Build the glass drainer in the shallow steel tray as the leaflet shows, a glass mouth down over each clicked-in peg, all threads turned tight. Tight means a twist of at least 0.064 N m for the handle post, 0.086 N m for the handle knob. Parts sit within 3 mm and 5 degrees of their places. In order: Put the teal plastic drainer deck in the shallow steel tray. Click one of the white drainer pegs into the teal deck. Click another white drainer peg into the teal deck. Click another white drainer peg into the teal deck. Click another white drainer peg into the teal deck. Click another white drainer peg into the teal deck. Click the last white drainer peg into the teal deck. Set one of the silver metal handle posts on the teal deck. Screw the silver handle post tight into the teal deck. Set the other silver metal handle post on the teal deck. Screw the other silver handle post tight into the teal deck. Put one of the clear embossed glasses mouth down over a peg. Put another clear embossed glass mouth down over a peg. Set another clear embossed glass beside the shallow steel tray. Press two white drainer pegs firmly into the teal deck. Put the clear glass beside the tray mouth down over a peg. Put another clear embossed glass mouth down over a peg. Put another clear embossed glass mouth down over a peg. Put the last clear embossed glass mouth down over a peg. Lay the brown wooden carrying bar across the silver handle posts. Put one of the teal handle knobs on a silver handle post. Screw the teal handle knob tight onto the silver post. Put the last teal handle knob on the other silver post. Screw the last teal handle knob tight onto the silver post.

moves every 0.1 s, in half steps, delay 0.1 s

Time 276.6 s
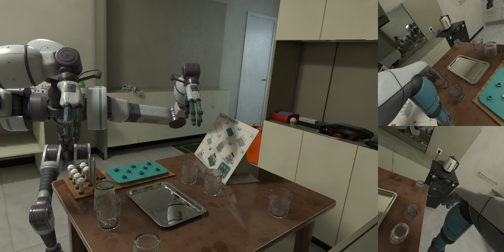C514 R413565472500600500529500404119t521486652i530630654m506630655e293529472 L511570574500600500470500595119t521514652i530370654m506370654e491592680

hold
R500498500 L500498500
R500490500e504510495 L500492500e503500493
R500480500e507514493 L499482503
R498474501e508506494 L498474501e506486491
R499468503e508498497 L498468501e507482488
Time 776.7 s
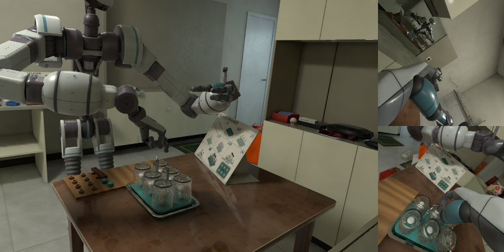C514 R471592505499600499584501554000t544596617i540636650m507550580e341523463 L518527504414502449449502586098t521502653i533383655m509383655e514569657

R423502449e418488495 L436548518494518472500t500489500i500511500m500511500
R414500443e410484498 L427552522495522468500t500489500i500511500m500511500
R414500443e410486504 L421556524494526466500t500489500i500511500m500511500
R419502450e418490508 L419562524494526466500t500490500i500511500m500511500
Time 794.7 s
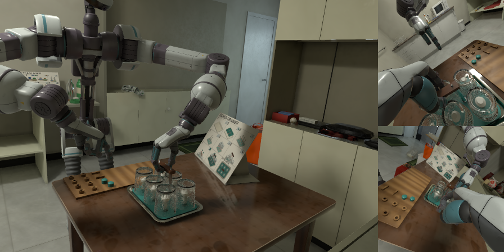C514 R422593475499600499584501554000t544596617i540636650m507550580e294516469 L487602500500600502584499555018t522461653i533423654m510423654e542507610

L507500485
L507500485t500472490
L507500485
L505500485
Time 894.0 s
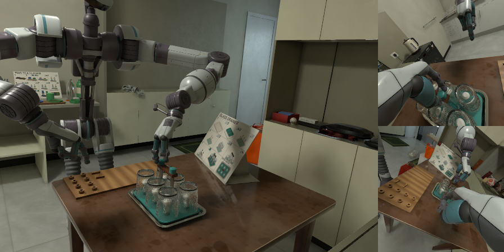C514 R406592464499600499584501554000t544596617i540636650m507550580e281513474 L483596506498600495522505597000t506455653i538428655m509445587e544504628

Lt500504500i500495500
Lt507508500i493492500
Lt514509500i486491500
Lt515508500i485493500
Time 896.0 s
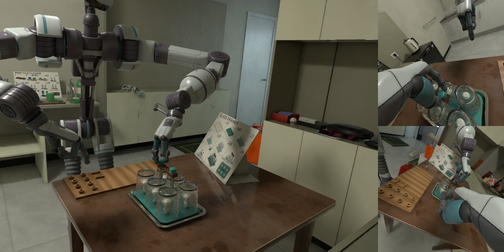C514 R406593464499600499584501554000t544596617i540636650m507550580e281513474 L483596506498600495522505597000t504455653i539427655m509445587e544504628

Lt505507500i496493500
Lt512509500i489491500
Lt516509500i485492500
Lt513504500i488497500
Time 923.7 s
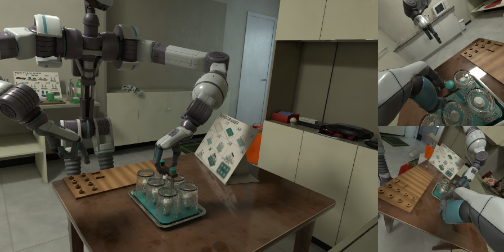C514 R406592464499600499584501554000t544596617i540636650m507550580e281513474 L489602496500600500584500555018t522461653i534422655m509422654e541505607

L500488500
hold
L500488500500496500500
L500490500500492500500
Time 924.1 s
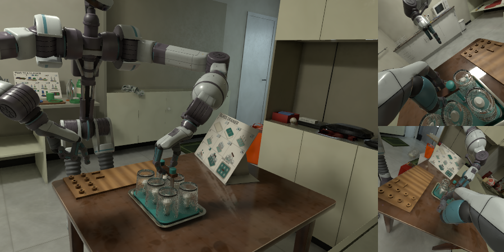C514 R406592464499600499584501554000t544596617i540636650m507550580e281513474 L489601496500600500583500555018t522461653i534423655m509422654e541504608

L500490500498492501500
L501490502498492501500
L499490503500490500500
L499490503500492500500
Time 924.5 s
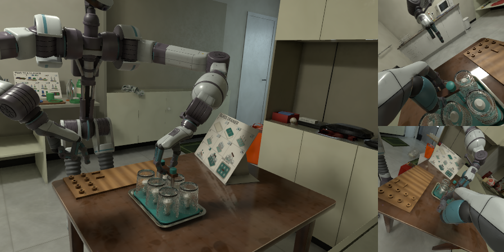C514 R406592464499600499584501554000t544596617i540636650m507550580e281513474 L489601496500600500579500561018t521461653i534423655m509422655e542504609

L498490501500494500500
hold
hold
L499492503500502500500t506472490
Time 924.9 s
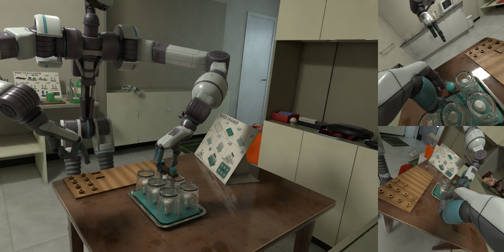C514 R406592464499600499584501554000t544596617i540636650m507550580e281513474 L489601496500600500578500563018t520461653i534424655m509421655e542503609

L499492503500506500500
hold
L497492503499502498500
hold
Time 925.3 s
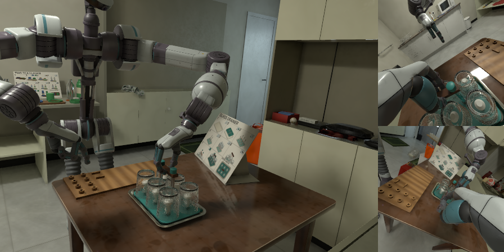C514 R406593464499600499584501554000t544596617i540636650m507550580e281513474 L489601496500600499580500560018t521461653i534424655m509422655e542504609

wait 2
L499496503
L498500501500502500500
L499500503500504500500
L499500503502504499500
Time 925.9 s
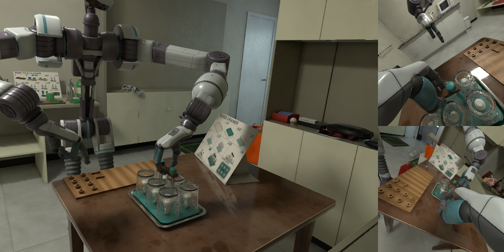C514 R406592464499600499584501554000t544596617i540636650m507550580e281513474 L489601496500600499581500559018t521461653i534424655m509422654e542504609

L498500501502504499500
hold
L499500503
hold
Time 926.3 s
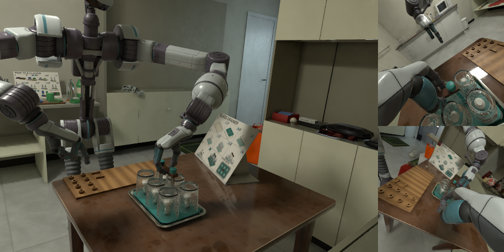C514 R406593464499600499584501554000t544596617i540636650m507550580e281513474 L489601496500600500582500558019t521462653i534423655m509422655e542505608

Lt504479493i498512496m500510496
Lt501493498i499504499m500504499
Lt500501500i500499500m500499500
hold
Li500499500m500499500
Lt501500500i500499500m500499500
L500498500t500502500i500497500m500497500
Lt500507500i500492500m500493500
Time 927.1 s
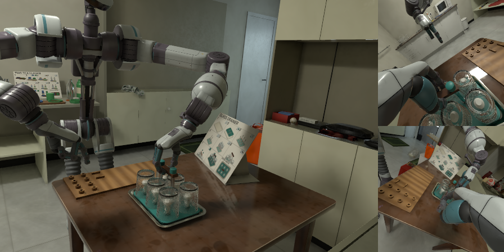C514 R406593464499600499584501554000t544596617i540636650m507550580e281513474 L489601496500600500582500558024t521464653i534420655m509420655e542505608

Lt500510500i500490500m500490500
Lt500509500i499491500m500491500
Lt500505500m500496500
hold
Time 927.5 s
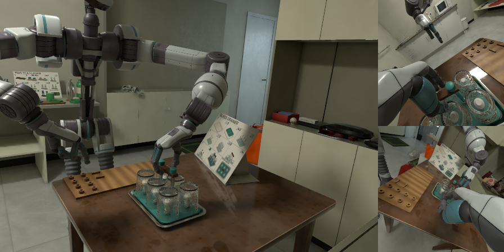C514 R406593464499600499584501554000t544596617i540636650m507550580e281513474 L489601496500600500582500558044t521474653i534410655m509409655e542505608

hold
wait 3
L500498500e502492499
hold
L500494500
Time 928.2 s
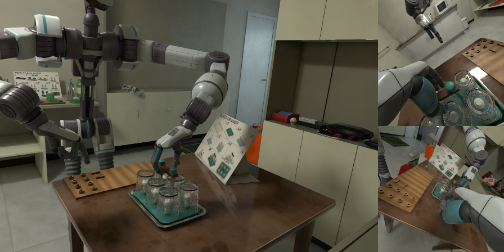C514 R406593464499600499584501554000t544596617i540636650m507550580e281514474 L489601496500600500582500558044t521474653i533409655m509410655e542504608

L501478502
L499458503
L495448510
L490448520e507468525
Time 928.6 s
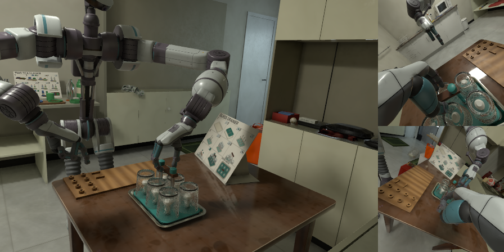C514 R406592464499600499584501554000t544596617i540636650m507550580e281513474 L489595497500600500582500558044t521474653i533409655m509410655e543500611

L482452538e509466537
L474450554e510468552
L467452569e509472562
L465448574e507472568
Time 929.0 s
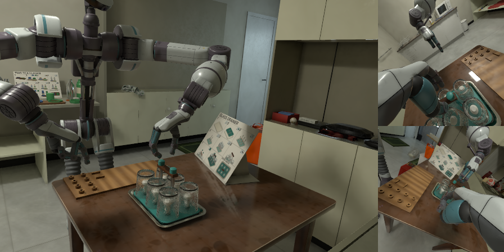C514 R406593464499600499584501554000t544596617i540636650m507550580e281514474 L484585506501600500582500558044t521474653i533409655m509410655e545494621

L466454571e504476564
L471460561e503482556
L478472546e501488540
L487484530
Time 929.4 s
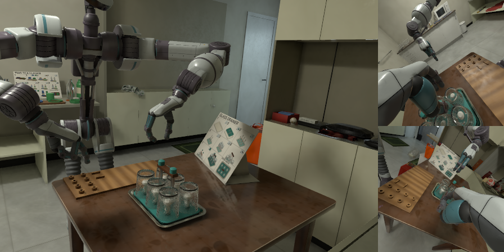C514 R406592464499600499584501554000t544596617i540636650m507550580e281514474 L478575521501600499582500558044t521474653i533409655m509410655e545489633

L494490513
hold
hold
hold
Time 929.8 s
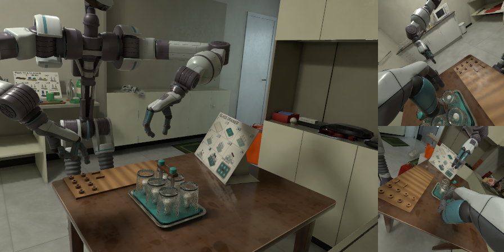C514 R406593464499600499584501554000t544596617i540636650m507550580e281513474 L476573524500600500582500558044t521474653i533409655m509410655e545489635

L517494507m500499500
L537490514t500504500i500496500m500496500
L555486525t500508500i500493500m500492500
L568484531t500510500i500490500m500490500e497498556
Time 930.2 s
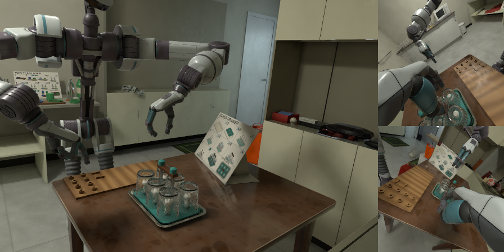C514 R406592464499600499584501554000t544596617i540636650m507550580e281513474 L481572525500600500582500558048t521476653i533407655m509407655e545490641

L580482533t500511500i500490500m500489500e494496561
L580480533t500511500i500489500m500489500e493498558
L572482530t500512500i500489500m500489500e493498547
L560488525t500510500i500491500m500491500e495500534
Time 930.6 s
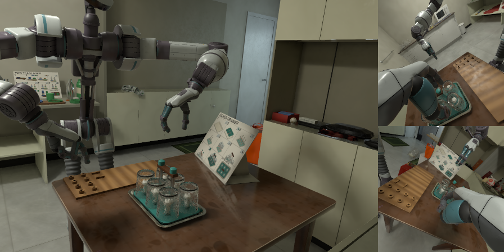C514 R406592464499600499584501554000t544596617i540636650m507550580e281513474 L498568532500600499582501558075t521489653i533394655m509394655e544489653

L544490516e496500525
L529492511e497498516
L515496505
hold
